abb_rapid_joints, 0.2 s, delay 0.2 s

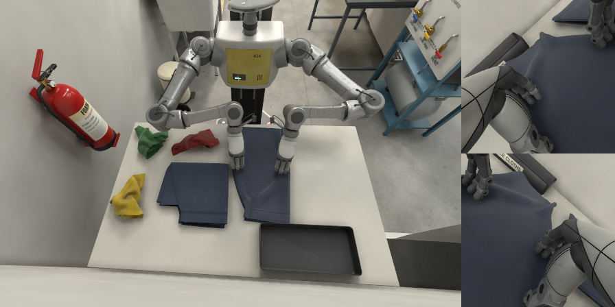R joints 67 39 -69 132 39 -99 91, 553 -21 26, 2 0 -100, 99 11 2, 69, tips 12 9 134, 25 94 136, 7 94 135, -11 94 131. L joints 57 62 -62 138 41 -83 79, 561 164 26, 3 -1 -100, -99 15 -3, 69, tips 12 -8 134, 25 -93 135, 7 -94 135, -11 -94 132. Torso joints 550. Base. Camera 1021 12 919, -48 -7 -87, -8 100 -4
T_ROB_R: MoveAbsJ [67.3,38.9,-68.6,131.6,38.7,-99.3,91.4], vmax, fine, tool0;
T_ROB_R: g_MoveTo 68.8;
T_ROB_R: Set_thumb [11.7,8.7,134.2];
T_ROB_R: Set_index [24.8,93.6,135.6];
T_ROB_R: Set_middle [6.5,93.8,135.5];
T_ROB_R: Set_ring [-11.2,94.3,131.1];
T_ROB_L: MoveAbsJ [57.2,62.2,-61.7,138.4,40.6,-83.4,78.6], vmax, fine, tool0;
T_ROB_L: g_MoveTo 68.9;
T_ROB_L: Set_thumb [11.6,-8.2,134.3];
T_ROB_L: Set_index [25.3,-93.0,135.3];
T_ROB_L: Set_middle [6.6,-93.7,135.4];
T_ROB_L: Set_ring [-11.3,-94.5,131.7];
Set_torso [549.8];
Set_base [0.0,0.0,0.0];

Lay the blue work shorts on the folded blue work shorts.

T_ROB_R: MoveAbsJ [66.6,38.9,-69.1,131.3,37.7,-98.8,91.3], vmax, fine, tool0;
T_ROB_R: g_MoveTo 69.0;
T_ROB_R: Set_thumb [11.7,8.7,134.3];
T_ROB_R: Set_index [24.7,93.0,135.6];
T_ROB_R: Set_middle [6.5,93.1,135.5];
T_ROB_R: Set_ring [-11.2,93.6,131.1];
T_ROB_L: MoveAbsJ [56.4,62.0,-62.1,138.1,39.4,-83.0,78.5], vmax, fine, tool0;
T_ROB_L: g_MoveTo 69.0;
T_ROB_L: Set_thumb [11.7,-8.8,134.2];
T_ROB_L: Set_index [25.2,-93.2,135.3];
T_ROB_L: Set_middle [6.5,-93.6,135.4];
T_ROB_L: Set_ring [-11.2,-93.9,131.7];
Set_base [0.0,-0.1,0.0];
